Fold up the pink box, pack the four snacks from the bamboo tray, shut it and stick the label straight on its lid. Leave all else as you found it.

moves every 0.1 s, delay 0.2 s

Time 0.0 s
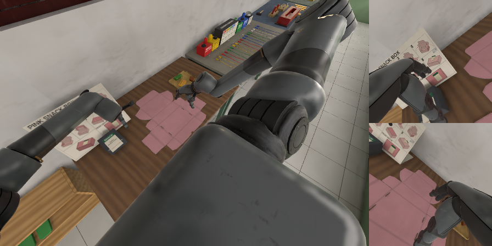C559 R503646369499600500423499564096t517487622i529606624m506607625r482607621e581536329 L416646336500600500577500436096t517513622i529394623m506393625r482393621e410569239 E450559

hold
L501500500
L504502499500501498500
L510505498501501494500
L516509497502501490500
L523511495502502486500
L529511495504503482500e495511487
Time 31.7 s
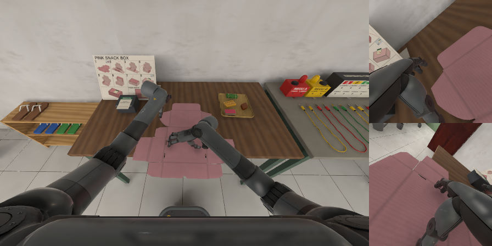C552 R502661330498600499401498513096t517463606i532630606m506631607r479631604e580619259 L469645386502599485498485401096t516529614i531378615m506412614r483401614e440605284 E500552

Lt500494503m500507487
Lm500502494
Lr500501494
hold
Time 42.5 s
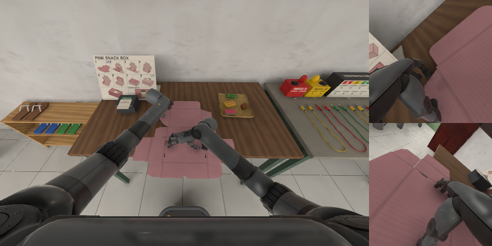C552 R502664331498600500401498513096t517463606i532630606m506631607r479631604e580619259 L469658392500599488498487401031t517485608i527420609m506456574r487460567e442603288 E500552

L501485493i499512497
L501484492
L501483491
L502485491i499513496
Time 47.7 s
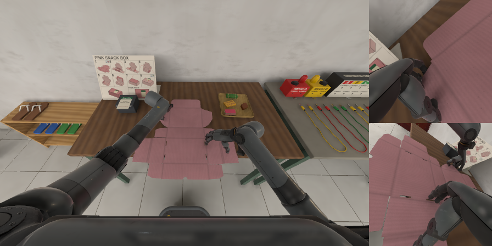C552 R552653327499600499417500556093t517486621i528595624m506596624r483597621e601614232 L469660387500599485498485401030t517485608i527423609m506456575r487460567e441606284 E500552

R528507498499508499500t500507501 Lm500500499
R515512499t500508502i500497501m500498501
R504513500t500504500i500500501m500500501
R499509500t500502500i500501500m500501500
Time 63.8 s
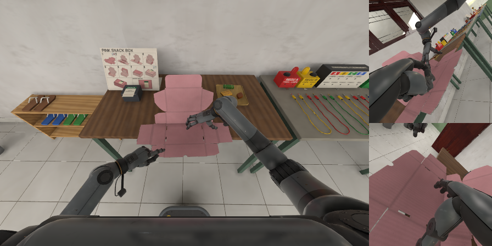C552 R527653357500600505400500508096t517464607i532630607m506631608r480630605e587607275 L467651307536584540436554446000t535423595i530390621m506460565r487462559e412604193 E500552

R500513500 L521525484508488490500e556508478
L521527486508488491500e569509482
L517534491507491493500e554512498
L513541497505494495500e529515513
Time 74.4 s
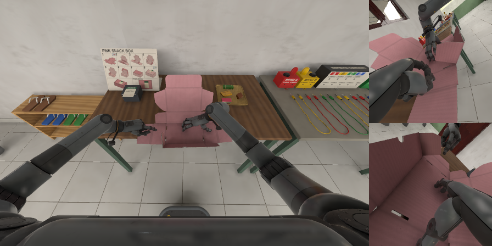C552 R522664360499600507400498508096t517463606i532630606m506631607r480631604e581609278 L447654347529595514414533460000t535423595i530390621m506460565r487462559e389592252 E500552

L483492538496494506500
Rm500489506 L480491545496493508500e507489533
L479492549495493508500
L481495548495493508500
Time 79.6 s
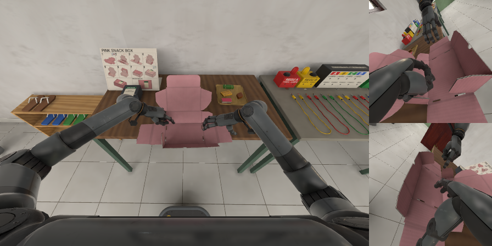C552 R552643342495600505403494524096t517463607i532629606m506631608r480631604e605607252 L475641353510599503405510469000t535423595i530389621m506460565r487462559e397587273 E500552

R536499468501506512500e503500453 L511527500
R530499473501505509500 L505524500
R523500479500504507500 L501521499
R512500489 L499518500
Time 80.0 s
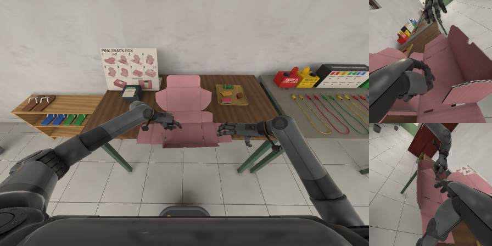C552 R570641326477597510409475534096t517463607i532629606m506631608r480631604e609608227 L483654353510599503405510471000t535423595i530389621m506460565r487462559e405594275 E500552

L500517500
L500511501
hold
hold
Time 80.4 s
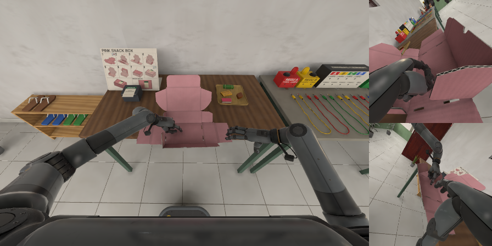C552 R574641322473596511412471536096t517463607i532629606m506631608r480631604e608607223 L483661353510599503405511471000t535423595i530389621m506460565r487462559e406596275 E500552

Li500501500
hold
Li500501500
R500500500 L500500499
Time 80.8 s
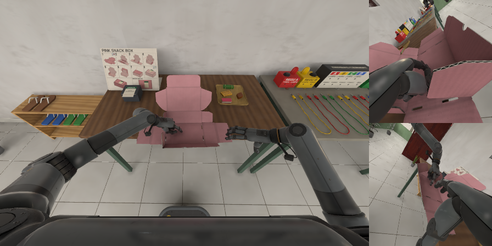C552 R574641322473596510411471537096t517463607i532629606m506631608r480631604e609607223 L483662353510599503405511471000t535423595i530390620m506460565r487462559e407597275 E500552

L499500498
hold
hold
L500500500
hold
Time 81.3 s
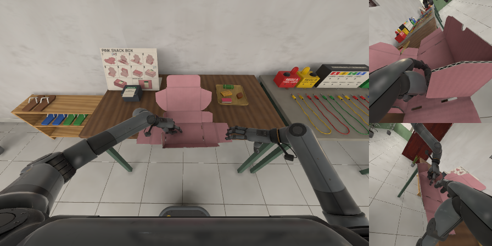C552 R574641322473596510411471537096t517463607i532629606m506631608r480631604e609607223 L483662353510599503405511470000t535423595i530390620m506460565r487462559e406596275 E500552

L500501500i500501501
L500504500
L500507500
L500509499
L500511499
L500512499
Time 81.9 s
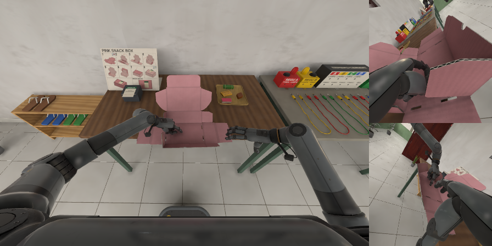C552 R574641322473596510411471536096t517463607i532629606m506631608r480631604e609607224 L483663354511599504405512471000t535423595i530389620m506460565r487462559e407597275 E500552

L500512499
hold
Li500505502
hold
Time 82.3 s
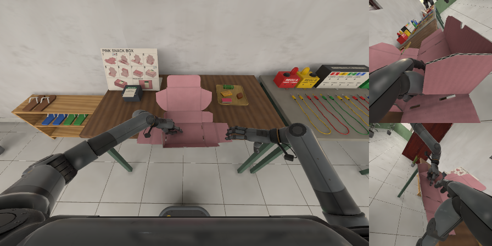C552 R574641323473596510411471536096t517463607i532629606m506631608r480631604e609607224 L483664354514599505405514471000t535423595i530387620m506460565r487462559e407598275 E500552

Li499506502
Rt505503502i500501500 Li499507502
Rt529521510i500504498m500503500r500501499
Rt559557506i501506496m500510500r500503499
Rt560591485i501508494m500518496r499510496
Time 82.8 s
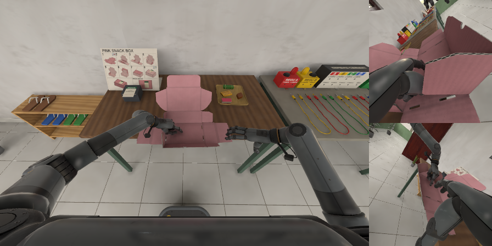C552 R574641323473596510411471536096t527469611i532631606m506632608r479631604e609607224 L483664354514599505406515471000t535423595i530388619m506460565r487462559e407598275 E500552

Rt522607462i501509492m500516494r499509496 Li499507503
Rt487583463m500507497r499508495
Rt474546479m500501500
Rt483515495i500499501m500498502 Li499508503
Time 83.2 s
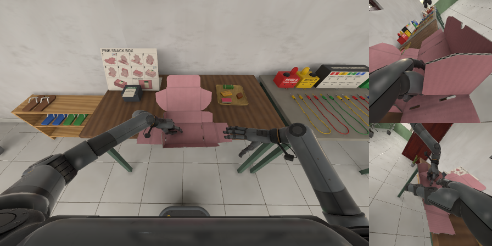C552 R574641323473596510411471536046t580584582i533642597m506651603r478642599e609607224 L483664354514599505406515471000t535423595i530388619m506460565r487462559e407598275 E500552

Rt492499506i499495506m500478516r501491509
Rt490490514i498483516m500421517r505449524 Li499508504
Rt483484516i497478518m500396478r509405501
Rt476483512i497476516m500423443r507410453 Li499509504
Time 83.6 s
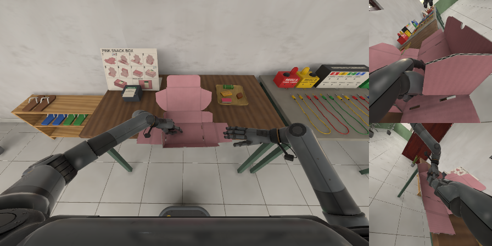C552 R574641323473596510411471536015t560595583i532635604m506617623r480626612e609607224 L483663354514599505406515470000t535423595i530388620m506460565r487462559e407598275 E500552

Rr503450443 Li499508503
Rt491494501i499491504
Rt497497501m500500494r500500491
Rt498498501r500501494
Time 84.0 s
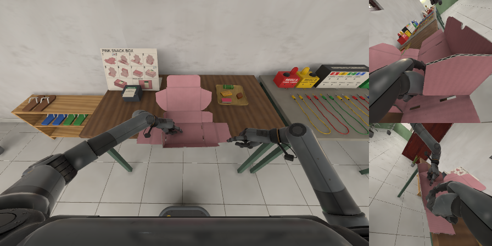C552 R574641323473596510411471536000t537579595i530612620m506540567r487536565e609607224 L483663354514599505406515471000t535423595i530389621m506460565r487462559e407598275 E500552

R499508500500500501500t498499500m500500499 L500512499
R498519497501499503500 L500514499
R496531495502499505500 L500515499
R495539493502499505500 Li499508502
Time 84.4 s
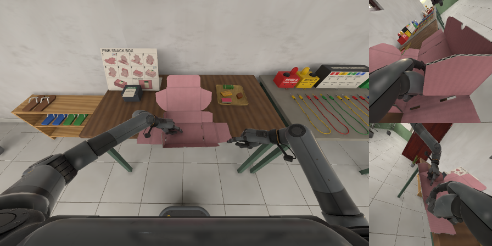C552 R573644322471595511412469536000t535577595i530610620m506540565r487537559e608608223 L483663354515599505406515471000t535423595i530389621m506460565r487462559e407598275 E500552

R489538495502499504500 L500515499
R480530499501499503500 L500516499i499509503
R477518508501499502500 Li499510503
R481506520500499500500
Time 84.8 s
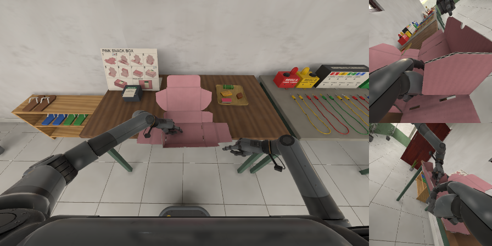C551 R568659319465593513413463533000t535577595i530610620m506540565r487537559e602613221 L483664354515599505406516471000t535423595i530389620m506460565r487462559e407598275 E500552

R487497528 L500516499i499511504
R491492532
R490490530500500500500 L500517499
R484491528500499500500 Li499512504
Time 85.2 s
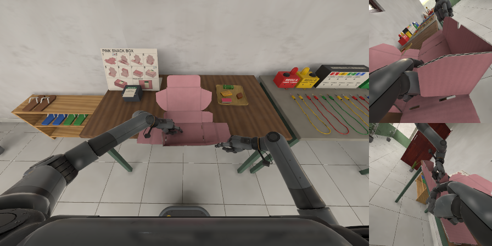C551 R562659327465593513413462532000t535577595i530610620m506540565r487537559e601614228 L483664354516599505406517471000t535423595i530388619m506460565r487462559e408598275 E500552

R478493524500497500500
R473495519500494501500
R471499510500493500500 Li499512504
R469502501500492500500i500503499
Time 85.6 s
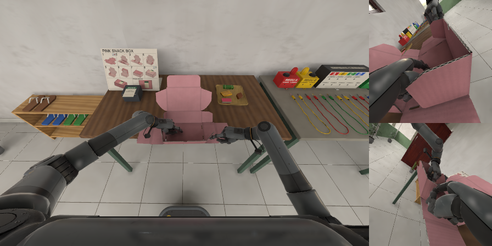C551 R552655338464592511412462528000t535577595i529608621m506540565r487537559e598615242 L483664354517598505406517471000t535423595i530389620m506460565r487462559e408598275 E500552

R471508494500492500500 Li499512505
R474513490500492500500i500504499 Li499513505
R481517489499494500500
R488518491499496500500 Li499512504
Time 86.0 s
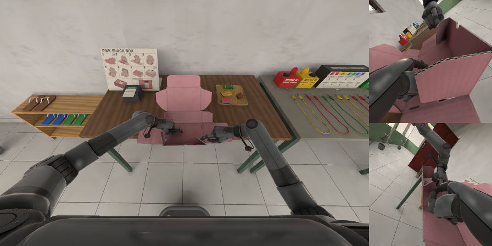C551 R541656336463593508409462518000t535577595i529610621m506540565r487537559e596616245 L484664354517598505406518471000t535423595i530389620m506460565r487462559e408598275 E500552

R497510498
R506496507500502500500 L499517499i499512504
R516487514500505500500
R524485517499507500500
